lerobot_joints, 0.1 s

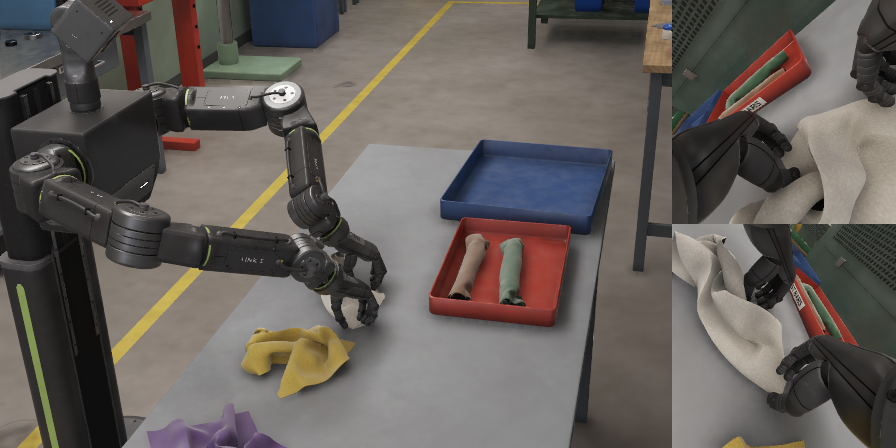R joints 90 31 -111 76 103 -30 -12, 624 -87 833, 3 3 -100, 64 77 4, 24, tips 12 21 104, 18 58 105, 4 58 105, -11 58 102, -23 60 92. L joints 94 14 -116 83 56 -69 104, 606 49 833, 2 0 -100, -94 -35 -2, 22, tips 12 -22 104, 18 -57 105, 3 -57 105, -11 -56 102, -23 -58 92. Torso joints 658. Base. Camera 1123 -1535 1757, -31 85 -43, 95 32 -5
{"right_j1.pos": 89.8, "right_j2.pos": 30.8, "right_j3.pos": -111.3, "right_j4.pos": 75.6, "right_j5.pos": 103.1, "right_j6.pos": -30.1, "right_j7.pos": -11.8, "right_grip.pos": 30, "right_thumb_x.pos": 12.4, "right_thumb_y.pos": 20.8, "right_thumb_z.pos": 104.1, "right_index_x.pos": 17.8, "right_index_y.pos": 57.7, "right_index_z.pos": 105.4, "right_middle_x.pos": 3.6, "right_middle_y.pos": 57.8, "right_middle_z.pos": 105.0, "right_ring_x.pos": -10.7, "right_ring_y.pos": 57.9, "right_ring_z.pos": 102.2, "right_little_x.pos": -23.5, "right_little_y.pos": 59.6, "right_little_z.pos": 91.7, "left_j1.pos": 93.7, "left_j2.pos": 14.2, "left_j3.pos": -116.0, "left_j4.pos": 83.2, "left_j5.pos": 55.8, "left_j6.pos": -69.2, "left_j7.pos": 103.7, "left_grip.pos": 27, "left_thumb_x.pos": 12.2, "left_thumb_y.pos": -22.1, "left_thumb_z.pos": 104.0, "left_index_x.pos": 17.6, "left_index_y.pos": -56.6, "left_index_z.pos": 105.3, "left_middle_x.pos": 3.2, "left_middle_y.pos": -57.1, "left_middle_z.pos": 105.2, "left_ring_x.pos": -10.8, "left_ring_y.pos": -56.5, "left_ring_z.pos": 101.8, "left_little_x.pos": -22.9, "left_little_y.pos": -58.4, "left_little_z.pos": 92.1, "t1.pos": 658.3, "forward.pos": 0.0, "left.pos": 0.0, "turn_left.pos": 0.0}

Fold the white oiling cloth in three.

{"right_j1.pos": 89.5, "right_j2.pos": 30.6, "right_j3.pos": -111.2, "right_j4.pos": 75.2, "right_j5.pos": 103.2, "right_j6.pos": -30.2, "right_j7.pos": -12.1, "right_grip.pos": 11, "right_thumb_x.pos": 13.4, "right_thumb_y.pos": 34.8, "right_thumb_z.pos": 101.1, "right_index_x.pos": 17.8, "right_index_y.pos": 49.7, "right_index_z.pos": 103.3, "right_middle_x.pos": 3.6, "right_middle_y.pos": 54.8, "right_middle_z.pos": 104.0, "right_ring_x.pos": -10.7, "right_ring_y.pos": 52.4, "right_ring_z.pos": 102.2, "right_little_x.pos": -22.6, "right_little_y.pos": 54.2, "right_little_z.pos": 91.7, "left_j1.pos": 93.4, "left_j2.pos": 14.0, "left_j3.pos": -116.1, "left_j4.pos": 83.0, "left_j5.pos": 55.6, "left_j6.pos": -69.1, "left_j7.pos": 103.8, "left_grip.pos": 4, "left_thumb_x.pos": 14.2, "left_thumb_y.pos": -39.1, "left_thumb_z.pos": 100.0, "left_index_x.pos": 17.6, "left_index_y.pos": -47.6, "left_index_z.pos": 103.3, "left_middle_x.pos": 3.2, "left_middle_y.pos": -52.1, "left_middle_z.pos": 104.2, "left_ring_x.pos": -10.8, "left_ring_y.pos": -51.0, "left_ring_z.pos": 101.8, "left_little_x.pos": -22.8, "left_little_y.pos": -52.1, "left_little_z.pos": 92.1, "t1.pos": 657.8, "forward.pos": 0.1, "left.pos": 0.1, "turn_left.pos": 0.0}
